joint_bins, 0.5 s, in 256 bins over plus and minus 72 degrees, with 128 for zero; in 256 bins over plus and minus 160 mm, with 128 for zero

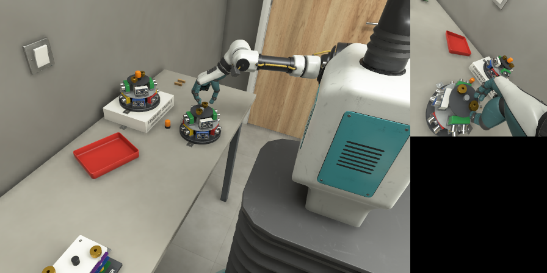R joints -7 66 115 64 -55 2, 432 -401 134, 0 0 -100, 93 36 1, 30, tips 15 24 124, 24 69 126, 7 70 125, -10 40 66, -21 39 59. Torso joints 378. Base. Camera 107 517 737, 25 -74 -63, -92 -38 7

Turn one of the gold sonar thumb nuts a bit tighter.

130 121 126 125 125 123 82 128 128 128 128 128 128 128 128 128 128 128 128 128 128 128 128 128 128 128
